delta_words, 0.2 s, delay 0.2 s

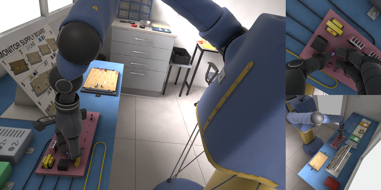R -151 492 386, -2 100 0, -58 -1 81, 9, tips 0 -16 176, 15 15 178, -15 15 178. Camera 531, 9 53 84, 99 -17 0

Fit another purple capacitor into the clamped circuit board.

R right 0 close 9t500504500i500496500m500494500
